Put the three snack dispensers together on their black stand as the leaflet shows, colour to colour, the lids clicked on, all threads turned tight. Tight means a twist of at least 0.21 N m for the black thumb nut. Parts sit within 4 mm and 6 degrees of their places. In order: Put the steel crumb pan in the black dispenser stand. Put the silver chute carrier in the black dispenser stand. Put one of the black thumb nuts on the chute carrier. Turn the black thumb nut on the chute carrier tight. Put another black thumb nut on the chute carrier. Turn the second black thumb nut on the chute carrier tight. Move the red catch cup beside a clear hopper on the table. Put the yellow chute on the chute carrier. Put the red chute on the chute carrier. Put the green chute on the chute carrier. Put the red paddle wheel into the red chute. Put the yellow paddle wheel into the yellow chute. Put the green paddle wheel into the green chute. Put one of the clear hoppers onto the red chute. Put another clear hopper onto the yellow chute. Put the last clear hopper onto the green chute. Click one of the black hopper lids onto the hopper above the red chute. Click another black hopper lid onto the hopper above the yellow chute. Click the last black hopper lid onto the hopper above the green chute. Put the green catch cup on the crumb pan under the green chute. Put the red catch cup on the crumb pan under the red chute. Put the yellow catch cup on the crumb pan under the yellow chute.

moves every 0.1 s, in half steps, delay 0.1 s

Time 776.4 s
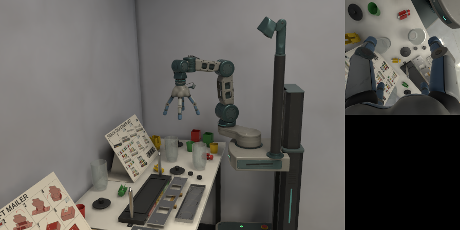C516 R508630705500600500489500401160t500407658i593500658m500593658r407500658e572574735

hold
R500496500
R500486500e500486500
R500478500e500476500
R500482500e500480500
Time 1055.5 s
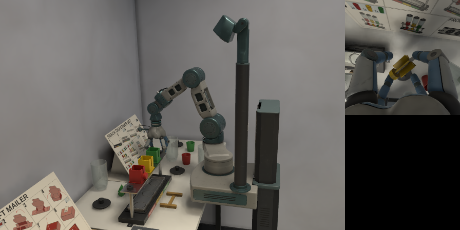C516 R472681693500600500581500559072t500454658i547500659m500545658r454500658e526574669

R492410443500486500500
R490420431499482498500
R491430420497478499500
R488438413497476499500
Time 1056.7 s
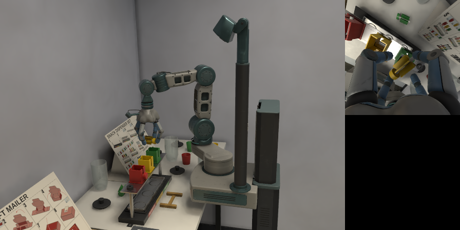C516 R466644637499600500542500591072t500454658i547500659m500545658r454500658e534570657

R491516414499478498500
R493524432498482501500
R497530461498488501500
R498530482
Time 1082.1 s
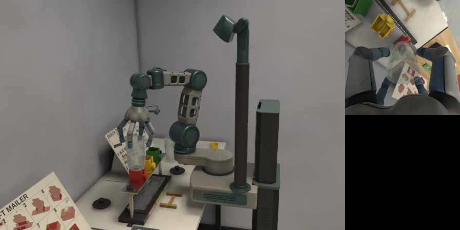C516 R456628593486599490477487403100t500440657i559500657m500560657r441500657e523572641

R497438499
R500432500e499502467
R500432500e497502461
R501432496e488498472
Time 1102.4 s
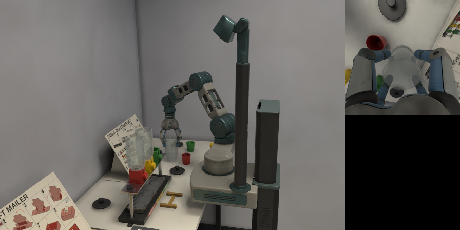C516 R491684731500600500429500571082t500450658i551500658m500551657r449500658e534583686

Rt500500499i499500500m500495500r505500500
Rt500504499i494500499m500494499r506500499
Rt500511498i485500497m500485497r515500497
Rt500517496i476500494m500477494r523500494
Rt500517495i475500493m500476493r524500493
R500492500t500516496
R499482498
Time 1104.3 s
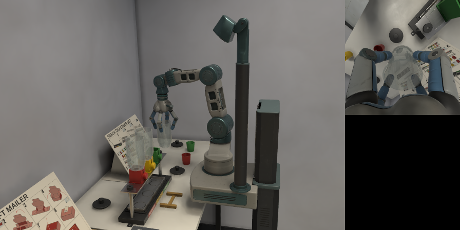C516 R482644694500600501402500521077t500452657i548500657m500548657r452500657e547571664

R478442414498462501500
R478446414499464498500
R476448415499462498500
R475450413497462499500
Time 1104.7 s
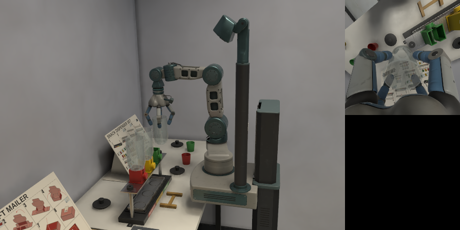C516 R478634678500600501400500497077t500452657i548500657m500548657r452500657e548570661

R478454414497462499500
R479460416500462500500
R479468418500464500500
R481478422500468500500
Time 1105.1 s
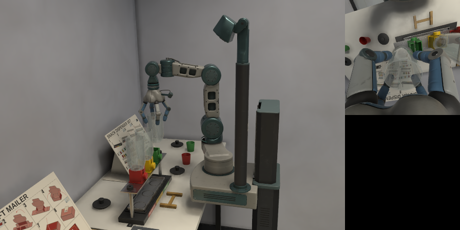C516 R473624659500600500405500469077t500452657i548500657m500548657r452500657e545570660

R483494434500472500500
R486508450500478500500
R491520469500486500500
R495528485
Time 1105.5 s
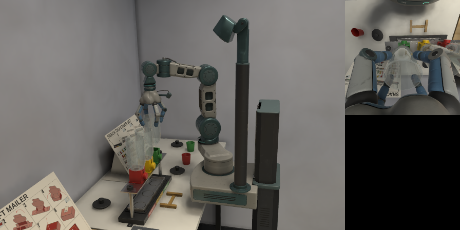C516 R470624647500600500413500451077t500452657i548500657m500548657r452500657e540570659

R499522496500498500500
R500508500
hold
hold
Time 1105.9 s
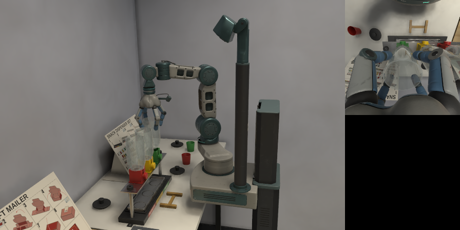C516 R470627646500600500413500450077t500452657i548500657m500548657r452500657e540570659

R500508500
R502516499
R502516499
R500514500
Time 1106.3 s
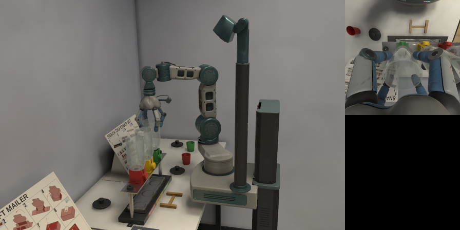C516 R470630646500600500413500450077t500452657i548500657m500548657r452500657e540570659

R498512501
R500512500
hold
hold
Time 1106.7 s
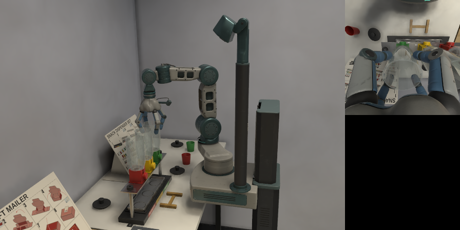C516 R470632646500600500413500450077t500452657i548500657m500548657r452500657e540570659

hold
Rt500508499i488500498m500488498r512500498
Rt500501500i500500501m500501500r499500500
Rt500498500i502500500m500502500r498500500
R500502500t500496500i504500500m500504500r496500500
Rt500490500i510500499m500510500r490500500
Rt500489500i510500500r489500500
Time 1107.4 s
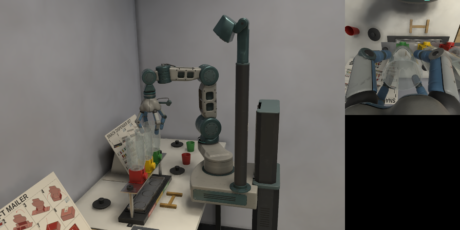C516 R470632646500600500413500450084t500449657i551500658m500551657r449500657e540570659

Rt500493500i507500500r493500500
Rt500498500
Rm500501500
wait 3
R500496500
R500488500
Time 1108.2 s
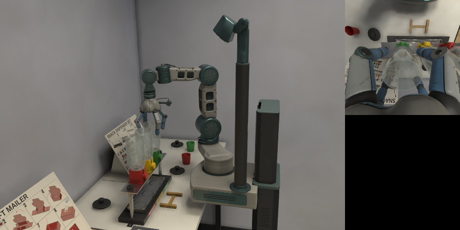C516 R470632646500600500413500450100t500440657i560500658m500559657r441500657e540570659

R500476500
R499460498
R499450498
R500446500
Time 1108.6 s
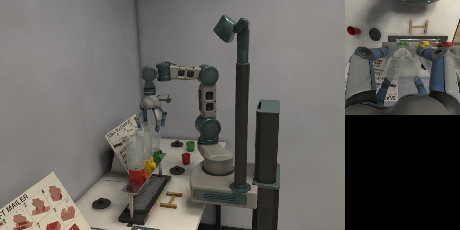C516 R470627645500600500413500450100t500440657i560500658m500559657r441500657e540570659

R501458502
R500480500
hold
R500500500
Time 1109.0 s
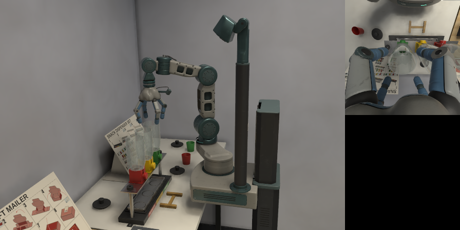C516 R470619645500600500413500450100t500440657i560500658m500559657r441500657e539570659

hold
R500492500t500512500i488500500m500488500r512500500
R500478500
R500460500t500512500i488500500m500488500r512500500
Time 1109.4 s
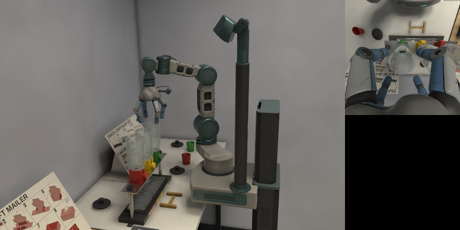C516 R470617645500600500413500450089t500446658i555500658m500555658r446500658e539570659

R500446500t500512500i488500500m500488500r512500500
R500444500t500512500i488500500m500488500r512500500
R500454500t500512500i487500500m500488500r512500500
R500470500t500502499i496500499m500496499r504500499
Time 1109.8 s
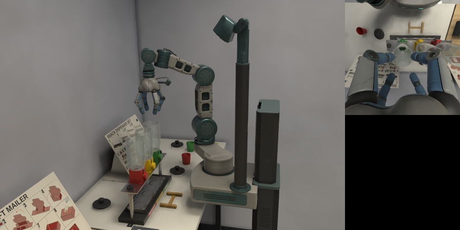C516 R470605646500600500413500450056t500463658i538500658m500538658r462500658e535570658

R499486498t500507498i489500497m500489497r511500497
Rt500502499i496500499m500496499r504500499
Rt500508498i488500497m500489497r511500497
Rt500500501i501500501m500501501r499500501
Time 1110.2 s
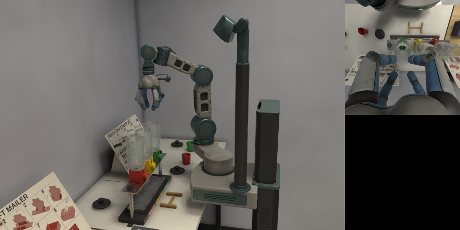C516 R470604645500600500413500450045t500468656i531500656m500532656r469500656e534570657

R498494501t500502500i495500499m500495499r505500499
R498480501t500499501i499500501m500500501r501500501
R500468500t500498501i503500502m500503502r497500502
R500464500t500498501i505500502
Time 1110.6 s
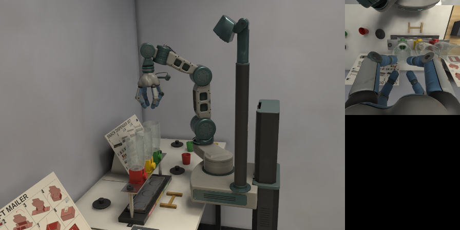C516 R470601645500600500413500450040t500469656i527500656m500528656r472500656e533570657

R500474500
hold
R500498500500500500500r499500500
hold
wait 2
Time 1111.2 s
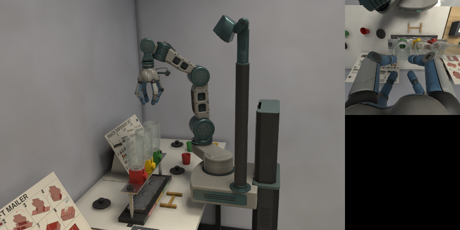C516 R470596645500600500414500450046t500468657i532500658m500532658r468500658e530570656

hold
R497502499
R486506497
R470514494e482500485
R454522491500502500500e472500480
R439530484500504500500e461500480
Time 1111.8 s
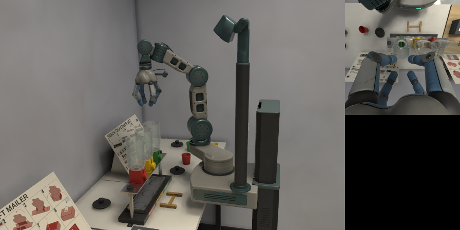C516 R464599644500600500413500450046t500468657i532500658m500532658r468500658e526570654

R430538483500504500500e450502480
R419546480501504502500e443502476
R408554475501504502500e436504470
R403562473501506502500e430504464
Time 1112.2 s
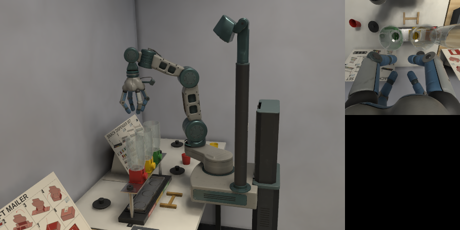C516 R449607641500600500412500453046t500468657i532500658m500532658r468500658e517570650

R400572470501506502500e424506459
R399580466501506502500e422508455
R402586463501508502500e423510451
R407592461501508502500e424512447
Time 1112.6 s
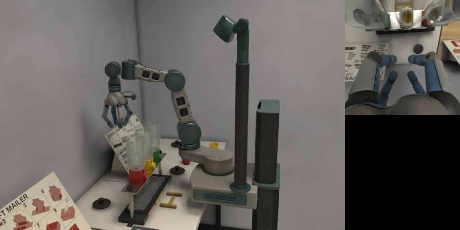C516 R426625633501600500409501458046t500468657i532500658m500532658r468500658e496572638

R415598458501506502500e427514445
R423602457499508503500e433516443
R436604457501508504500e440518439
R448606457501508504500e446520439
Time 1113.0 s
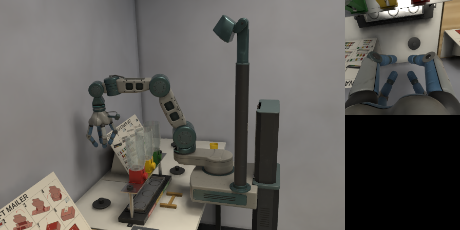C516 R409647624501600499407501463046t500468657i532500658m500532658r468500658e480576626

R460604459501508502500e453522440
R471602461501506502500e458522443
R485598463501506504500e468522446
R496594465501506502500e475522449
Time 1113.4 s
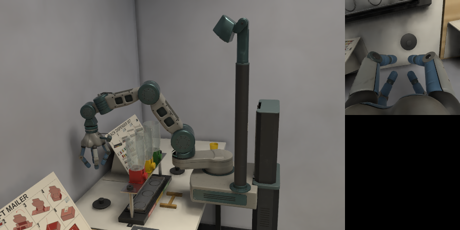C516 R403667616501600499406501467046t500468657i532500658m500532658r468500658e472580617

R503586467501506502500e481522454
R509578471501506502500e486522460
R515570476501506502500e492520465
R516560479e496518470
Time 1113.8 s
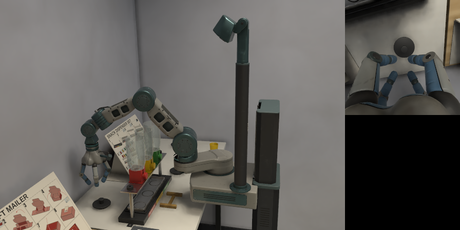C516 R404685610501600499404500472046t500468657i532500658m500532658r468500658e467586608

R517550483503504501500e495516474
R515540488e498512482
R512530492e499510485
R509520495
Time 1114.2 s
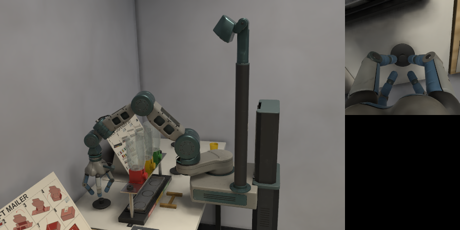C516 R407695607500600500403500474046t500468657i532500658m500532658r468500658e466589603

R505508496
R502502499500502500500
hold
hold
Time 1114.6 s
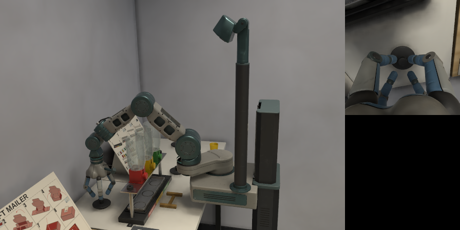C516 R408697606500600500403500475046t500468657i532500658m500532658r468500658e466590601

R500510500498498501500
R500522500
R500532500
R500534500
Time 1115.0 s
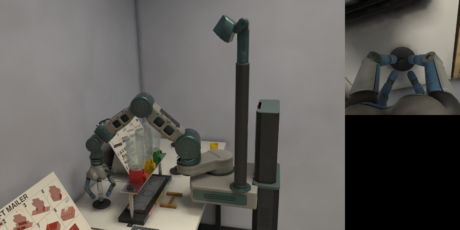C516 R408702606500600499403500474046t500468657i532500658m500532658r468500658e464592602

R500528500
R500520500
R500512500
hold
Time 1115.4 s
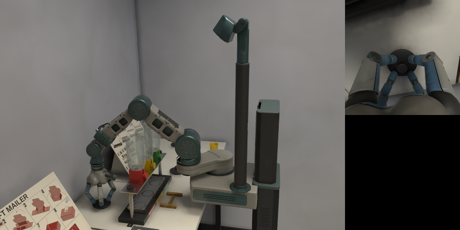C516 R408706606500600499403500474046t500468657i532500658m500532658r468500658e462594602

hold
hold
Rt500504500i495500500m500494500r505500500
hold
Rt500505500i495500500m500494500r505500500
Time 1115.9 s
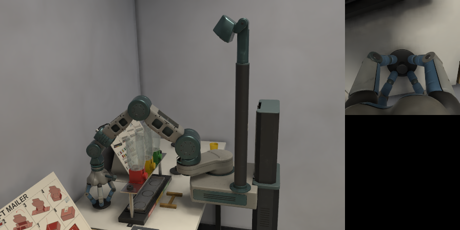C516 R408706606500600499403500474042t500469657i530500658m500530658r469500658e462594602

Rt500505500i495500500m500494500r505500500
Rt500504500i495500500m500494500r505500500
Rt500505500i495500500m500494500r505500500
Rt500505500i495500500m500494500r505500500
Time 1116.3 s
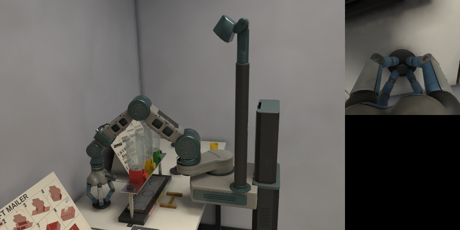C516 R408706606500600499403500474029t500475657i524500658m500523658r475500658e462594602

Rt500505500i495500500m500494500r505500500
Rt500502500i495500500m500494500r505500500
Ri499500500m500498499r501500500
Rt500508496i488500494m500487493r512500494
Rt500516492i478500487m500477486r522500487
R500498500t500520489i471500482m500470481r529500482
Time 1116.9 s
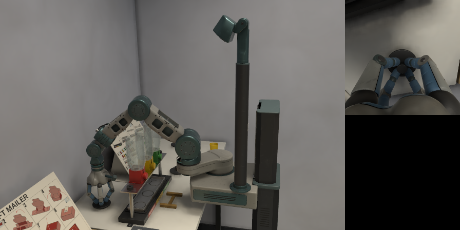C516 R408706606500600499403500474021t500479658i520500658m500518658r480500658e462594602

R500492500
R500482500
R501468502
R503452501t500517491
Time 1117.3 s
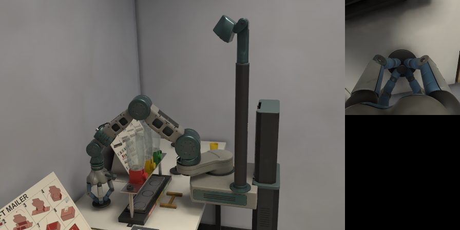C516 R408704606500600500403500474017t500481656i518500656m500517657r482500656e464592602

R500432500
R500416500
R500404500
R501398502
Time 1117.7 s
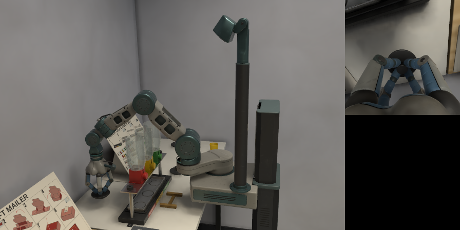C516 R408691606499600500403499474017t500481656i518500656m500517657r482500656e469587602

R502394499
R502394499
R506396498e530482494
R510396499499498498500
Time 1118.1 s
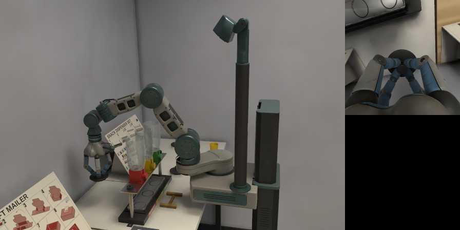C516 R408668606499600500403499474017t500481656i518500656m500517657r482500656e477580602

R515396495
R520398495499496498500
R527400492500496500500
R531406491500496500500
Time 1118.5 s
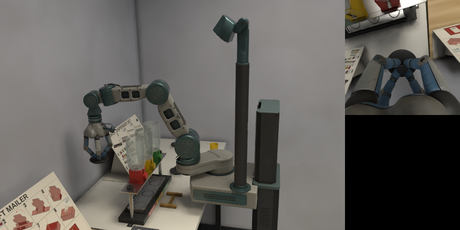C516 R412643605500600499404499472017t500481656i518500656m500517657r482500656e486575601

R524432491499496498500e517492519
R515464495501496497500e508492533
R506482500e503492539
R510486499e505492543
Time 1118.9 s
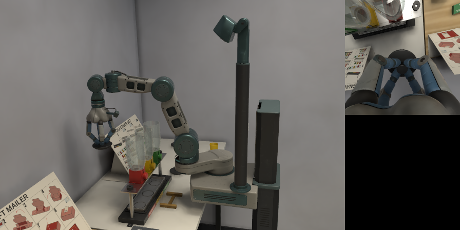C516 R416630603499600500405499469017t500481656i518500656m500517657r482500656e488574605

R516482496500498500500e510494533
R518482498e512496517
R516482496497498499500e510496505
R511482496497498499500
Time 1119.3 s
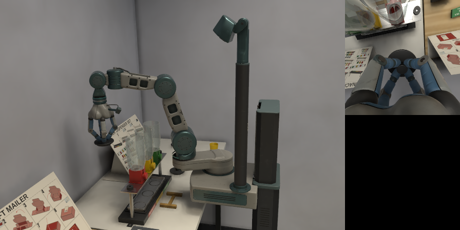C516 R420626603500600500405500468017t500481656i518500656m500517657r482500656e491572611

R519472493500496500500
R545450488502492499500
R568434482500490500500
R581436477500488500500
